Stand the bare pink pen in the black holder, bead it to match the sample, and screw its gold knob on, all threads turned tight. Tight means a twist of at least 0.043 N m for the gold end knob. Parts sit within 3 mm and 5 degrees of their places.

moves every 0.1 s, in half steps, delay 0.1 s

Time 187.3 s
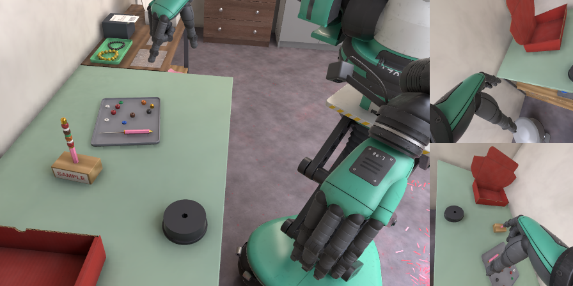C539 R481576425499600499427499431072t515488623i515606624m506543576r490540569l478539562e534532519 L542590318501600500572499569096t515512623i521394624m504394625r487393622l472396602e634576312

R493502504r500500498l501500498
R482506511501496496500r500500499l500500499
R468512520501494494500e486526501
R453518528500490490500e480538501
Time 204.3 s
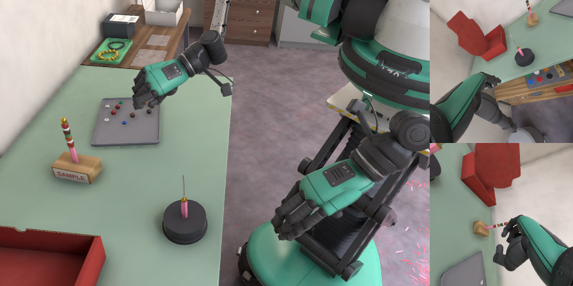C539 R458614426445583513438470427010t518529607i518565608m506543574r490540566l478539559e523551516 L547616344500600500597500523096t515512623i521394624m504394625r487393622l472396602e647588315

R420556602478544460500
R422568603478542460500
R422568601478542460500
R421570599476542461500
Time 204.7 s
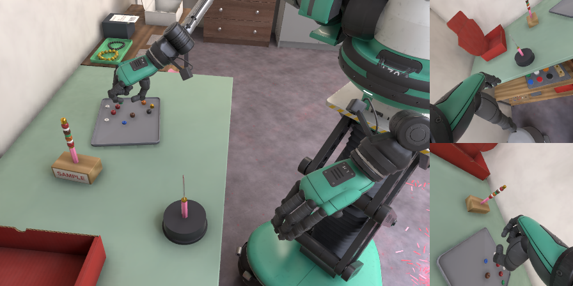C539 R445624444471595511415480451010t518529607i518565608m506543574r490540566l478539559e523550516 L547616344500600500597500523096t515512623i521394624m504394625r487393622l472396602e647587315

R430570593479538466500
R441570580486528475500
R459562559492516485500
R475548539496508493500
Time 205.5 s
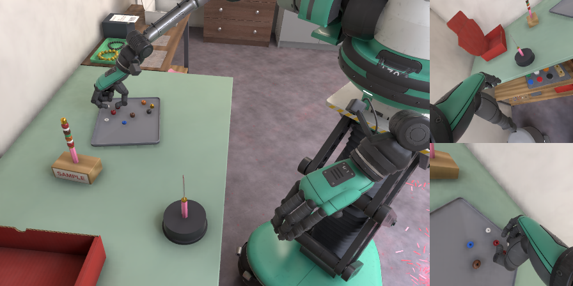C539 R427646468500600499402500479010t518529607i518565608m506543574r490540566l478539559e518560511 L547616344500600500597500523096t515512623i521394624m504394625r487393622l472396602e647587315

hold
R500512500
R500524500
R500530498
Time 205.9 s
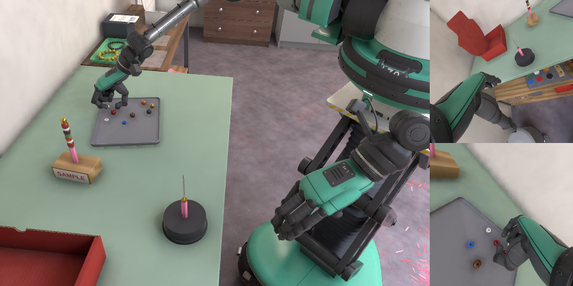C539 R428646468500600499402500479010t518529607i518565608m506543574r490540566l478539559e517560510 L547616344500600500597500523096t515512623i521394624m504394625r487393622l472396602e647587315

R500524500
R500514500
hold
hold
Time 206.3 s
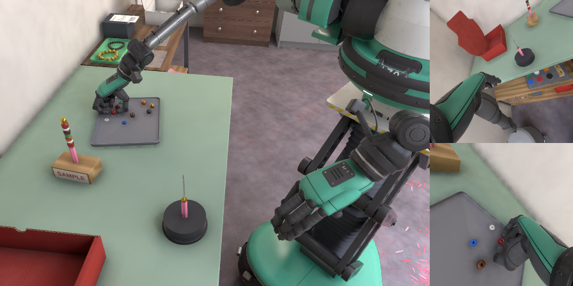C539 R427651468500600499402500479009t518529607i518565608m506543574r490540566l478539559e516563509 L547616344500600500597500523096t515512623i521394624m504394625r487393622l472396602e647587315

hold
Rt500505500i501495500
hold
Ri500495500
Rt499500500i499500500
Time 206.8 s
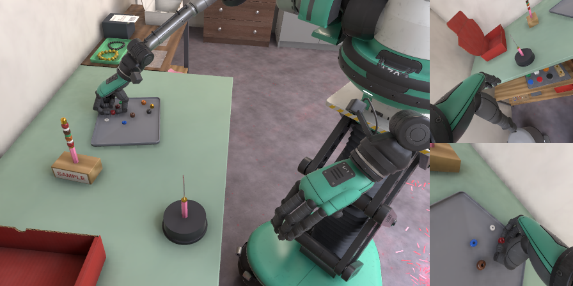C539 R427651468500600499402500479004t518533607i518561608m506543574r490540566l478539559e516563509 L547616344500600500597500523096t515512623i521394624m504394625r487393622l472396602e647587315

Rt500500499i500498499m500500499r500500499l501500500
Rt500501498i501497498m500500497r500500497l501500497
hold
Rt500504499i500496499m500500497r500500497
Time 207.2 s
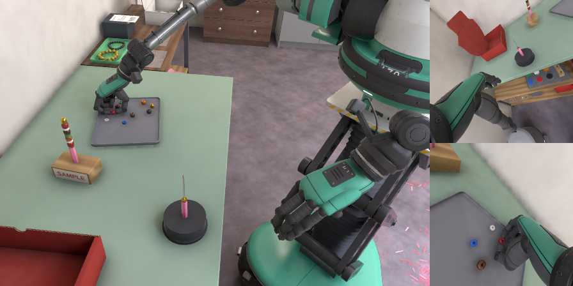C539 R427651468500600499402500479004t518533606i518560607m506543573r490540565l479539558e516563509 L547616344500600500597500523096t515512623i521394624m504394625r487393622l472396602e647587315

Rt500503499i500496499m500500497r500500497l500500498
Rm500500497l500501498
Rt501504499m500500497r500500497l500501498
R500498500i501496499m500500497r500501498l500501498
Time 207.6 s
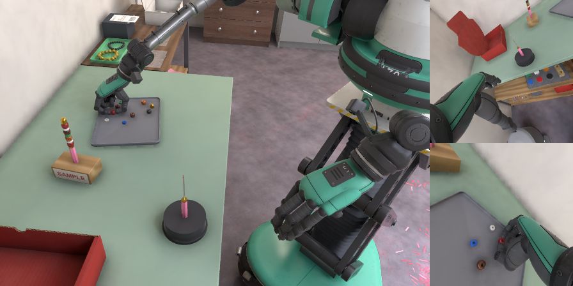C539 R427651468500600499402500479003t518533606i518559608m506544569r490540561l479540555e516563509 L547616344500600500597500523096t515512623i521394624m504394625r487393622l472396602e647587315

R500484500m500500497r500501498l500501498
R501466498
R509446485500504500500
R521436468500508500500t500504498m500501499r499501499
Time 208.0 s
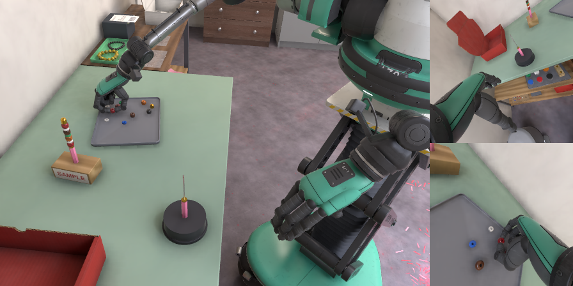C539 R427648467500600499402500479003t518533607i519559608m506544565r490541558l478541553e517561510 L547616344500600500597500523096t515512623i521394624m504394625r487393622l472396602e647587315

R540440437500514500500
R556450410500518500500
R566458391500522500500
R567458387500524500500
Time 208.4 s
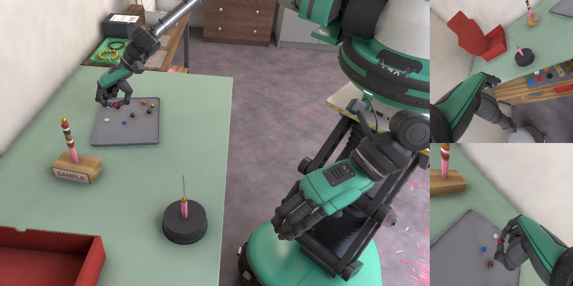C539 R435637456500600499401500487003t518534606i519559608m506545564r490542558l478541553e519557512 L547616344500600500597500523096t515512623i521394624m504394625r487393622l472396602e647587315

R567458387500524500500
R570460388501522498500
R570460388501522498500
R569460386501524498500e458552430
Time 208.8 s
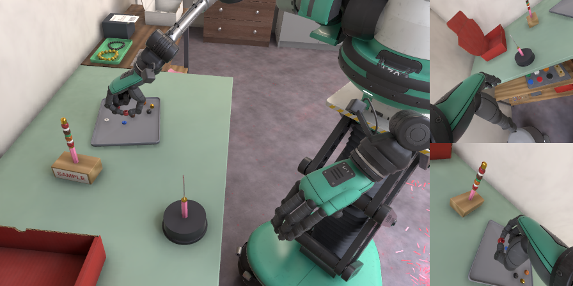C539 R448629434499600499400499504003t518534606i519559608m506545564r490542558l478541553e515562507 L547616344500600500597500523096t515512623i521394624m504394625r487393622l472396602e647587315

R569458386500524498500
R570458384500522500500
R571458386502522500500
R570460388501524498500
